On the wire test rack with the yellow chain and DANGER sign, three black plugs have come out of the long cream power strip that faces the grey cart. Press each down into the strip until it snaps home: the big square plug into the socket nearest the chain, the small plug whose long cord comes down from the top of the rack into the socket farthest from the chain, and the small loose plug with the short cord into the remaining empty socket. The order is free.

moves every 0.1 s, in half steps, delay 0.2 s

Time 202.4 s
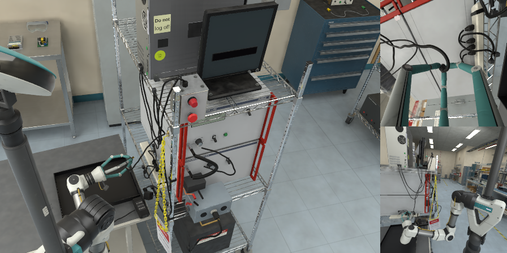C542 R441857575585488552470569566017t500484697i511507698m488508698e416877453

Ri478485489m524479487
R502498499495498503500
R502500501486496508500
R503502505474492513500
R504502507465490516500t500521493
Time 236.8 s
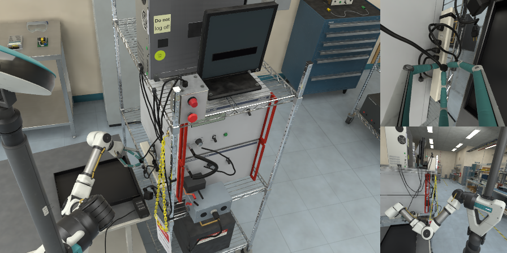C542 R452880595571569513429570508020t500484699i516510700m487508699e389851494

R519494524478514527500i491492496
R516494521481512524500
R514496515486510518500
R511496510490508515500e542456549
hold
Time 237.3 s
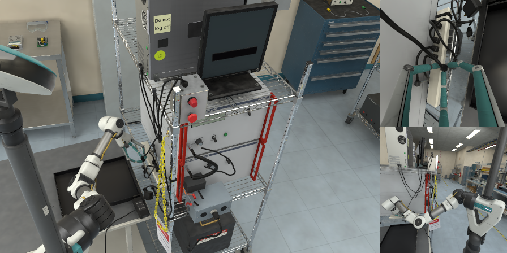C542 R454880600557582494419558506020t500485699i516510699m487508699e394836512

R502496501
R502496499499500502500t500504499i494494497m504500499
hold
Ri492493497
Ri491492497
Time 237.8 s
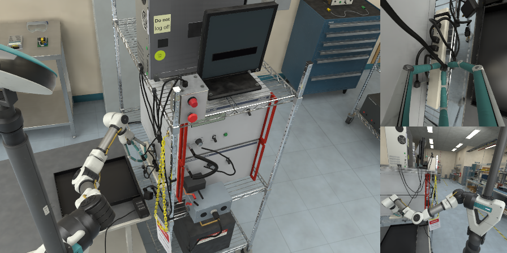C542 R455880601553584489416554506019t500485699i517510699m488507699e398831517

R499498496
R495498489506496492500
R488498478514490484500i492493497
R481498468522486475500
R478496462527482470500t500505499i491492496m506500499
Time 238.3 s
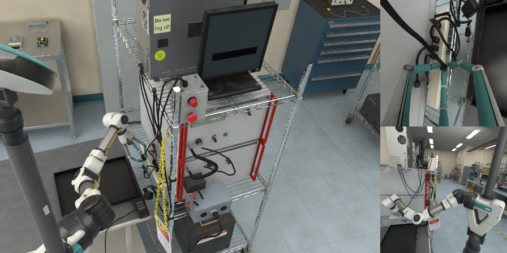C542 R455880601554583491417555506019t500485699i516509700m488507699e398831517

R475498459529480468500t500506499i490491496
R477498459530480465500m507499498
R476500457530480465500i490492496m506498498
R476500457530480463500e501584386
R476502457530480465500e513578387
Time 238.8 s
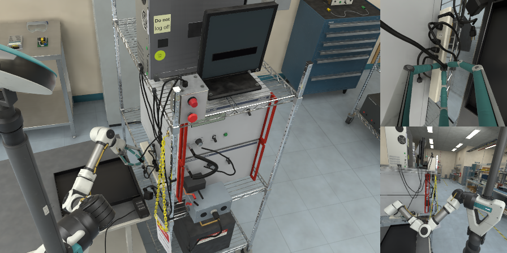C542 R452880595570571512428569508019t500485699i517509700m489508699e389848499

R477502459530480465500e522572389
R479502458530480465500
R479502460530480465500
R479502460530482465500
R481504460530482465500i490493496m504498498
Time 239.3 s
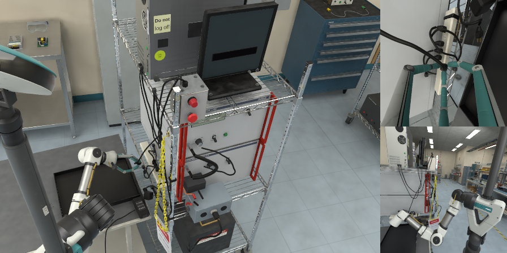C542 R448879589581548534445582515019t500485699i517509700m489508699e390863476

R481504460530482465500t500504498i492495497m503499499
R481506460530480465500
R482504463529480468500i491494497
R484504465527482468500t500504499
R485504469524484473500
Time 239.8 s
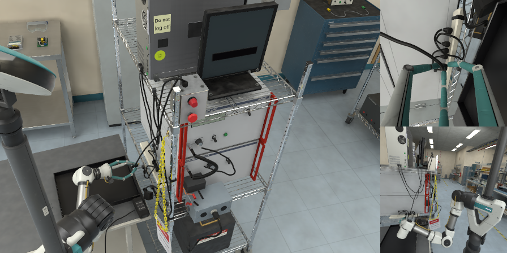C542 R445878583583520552462589526019t500485699i517509700m489508699e398872456

R489504474521486476500
R492502477518490481500
R493500483512492484500t500504499i493496498m502499500
Rt500501500i498499499m501500500
R498498492505496495500t500499500i501500500m499500500
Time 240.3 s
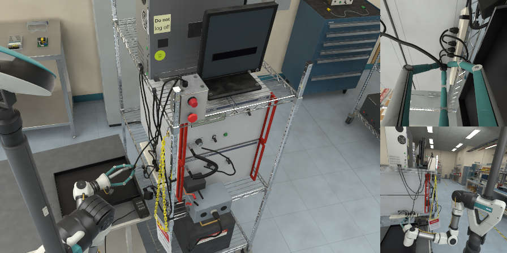C542 R442877579579498561475590536020t500484699i517508700m489508699e407876445

R499496496t500499500i501501500m499501500
Rt500498500i501501500m498501500
Rt500498500i502501500m497502500
Rt500495500i505503500m493504500
Rt500494500m492504500
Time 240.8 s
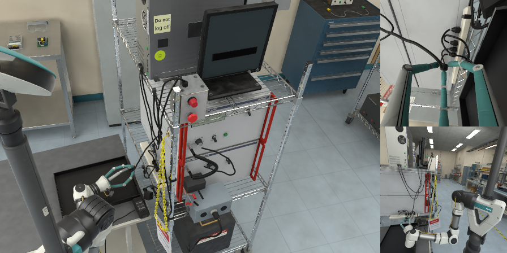C542 R441877578577493563477590538024t500481700i519510700m487508699e410876443

Ri502502500
Ri499501500m497501500
hold
hold
hold
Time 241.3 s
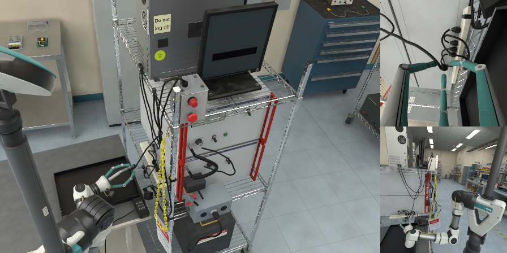C542 R441877578577493563477590538038t500475700i522513700m479513699e410876443

hold
R502496499t500502500i498498500m501499500
R502496501t500504499i495497499m504497499
Rt500508498i490494497m509494498
Rt500504500i497498500m503498500
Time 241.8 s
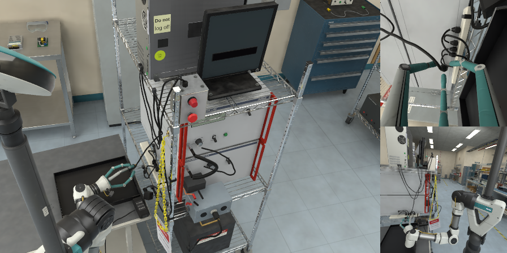C542 R441877579577493563477590538035t500476700i521512700m479512699e410876443

Rt500507501i495497501m504498501
Rt500503501i499499501m502499501
Rt500505500i496498500m503498500
Rt500503499i496498499
Rt500507497i491495496m508496497
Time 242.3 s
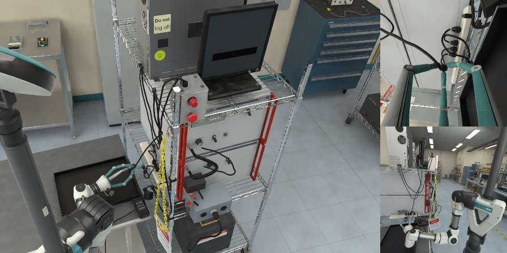C542 R442877579577493563477590538021t500484700i515508700m485509699e410876444

Rt500509497i489493496m510494496
hold
Rt500506498i492494497m507495497
Rt500505499i494495498m505496499
hold
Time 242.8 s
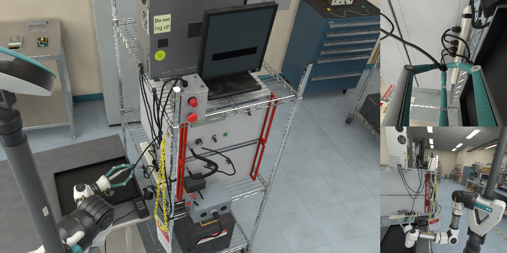C542 R442877579577493563477590538018t500485699i513508699m487508699e410876444

Rm505496498
Rt500506498
Rt500508497i491494496m508495497
Rt500516494i481488492m517489493
Rt500524491i471482486m528483487
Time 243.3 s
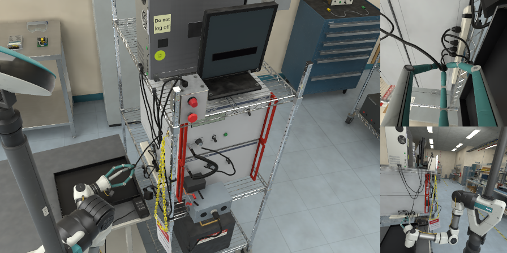C542 R442877579577493563477590538018t500485699i513508699m486508699e410876444

Rt500524490i470482485m528482486
hold
hold
R503496503496504507500i471482485m526482487
R505494511491508513500
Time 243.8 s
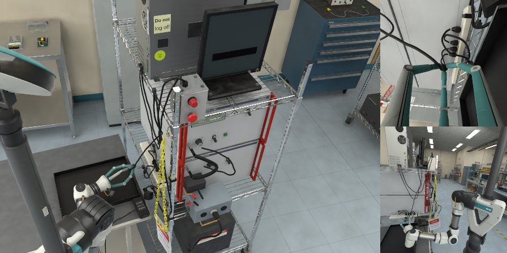C542 R442877579577493563477590538015t500487698i512507699m489508698e410876444

R509492518485512523500
R511490524482516527500e452484552
R513490527480518532500e447480564
R516490529476520535500e445474575
R516490531474520536500
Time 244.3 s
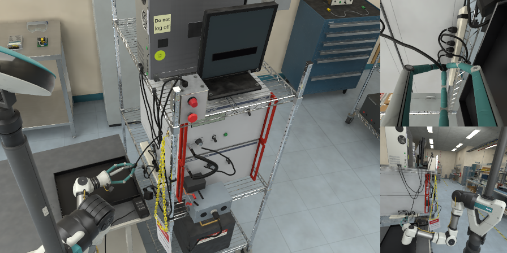C542 R443877582582507558469589533015t500487698i512508699m489508698e405875448

R516488531475520538500i471481485m526481486
R516488531475520538500
R518490530475520538500
R519490532475520538500
R521490532475520538500t500524491i469479484m528479485
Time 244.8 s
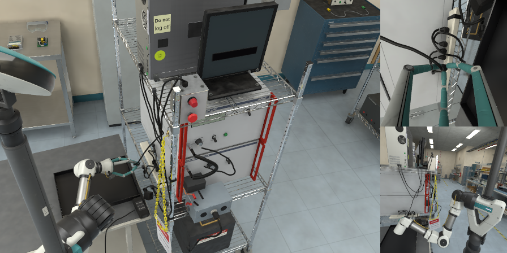C542 R447878587583535542452584524015t500487698i512508699m488508698e394869463

R521490532477520537500
R521492532477518537500
R521492532477518537500t500527489i466477480m532477482
R523492531475518538500t500524491i470479484m528479485
R523492531475520538500t500527489i466477480m532477482
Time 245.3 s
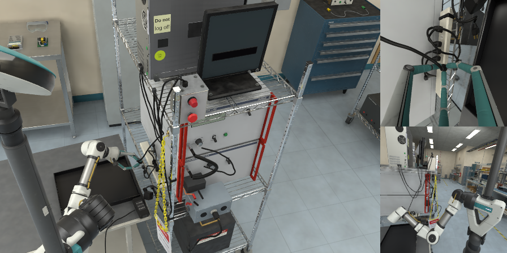C542 R450879592576560524435574519015t500487698i512508699m488508698e388858483

R523494531475520538500t500530487i462474477m536475479
R520494530477518537500t500532486i460473475m538474477
R522494527480518534500
R519494524483516529500m537474477
R518494520484514525500e552434573
